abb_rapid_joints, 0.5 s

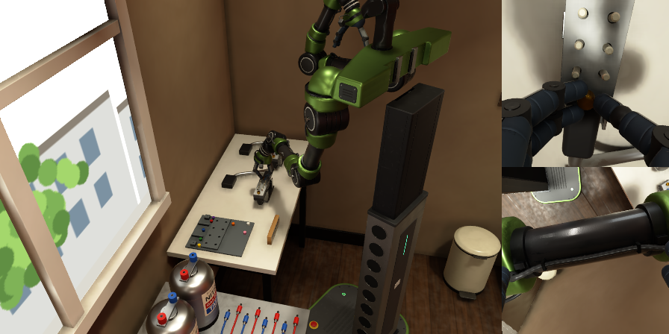R joints -5 79 126 -4 114 2, 276 -197 1626, 0 0 -100, 100 0 0, 126, tips 0 -75 146, 12 74 147, -12 74 147. L joints -28 19 72 -34 -72 -116, 579 25 953, -3 -1 -100, 85 52 -3, 5, tips 0 15 145, 12 -7 146, -12 -8 146. Torso joints 815. Base. Camera -664 1273 2261, 60 -56 -58, -71 -70 -5
T_ROB_R: MoveAbsJ [-5.2,79.3,126.2,-3.7,114.5,2.4], vmax, fine, tool0;
T_ROB_R: g_MoveTo 126.1;
T_ROB_R: Set_thumb [0.0,-74.8,145.6];
T_ROB_R: Set_index [11.5,73.6,146.7];
T_ROB_R: Set_middle [-11.5,73.6,146.7];
T_ROB_L: MoveAbsJ [-27.7,18.7,72.0,-34.3,-72.1,-115.9], vmax, fine, tool0;
T_ROB_L: g_MoveTo 5.4;
T_ROB_L: Set_thumb [0.0,15.3,145.0];
T_ROB_L: Set_index [11.5,-6.6,145.8];
T_ROB_L: Set_middle [-11.5,-7.8,145.6];
Set_torso [815.2];
Set_base [0.0,0.0,0.0];

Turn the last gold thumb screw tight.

T_ROB_R: MoveAbsJ [-5.2,79.2,126.2,-3.7,114.6,2.5], vmax, fine, tool0;
T_ROB_L: MoveAbsJ [-28.0,29.2,56.0,-36.3,-98.9,-70.7], vmax, fine, tool0;
T_ROB_L: g_MoveTo 10.4;
T_ROB_L: Set_thumb [0.0,16.6,144.9];
T_ROB_L: Set_index [11.5,-9.0,145.6];
T_ROB_L: Set_middle [-11.5,-10.8,145.6];
Set_base [0.0,0.1,0.0];
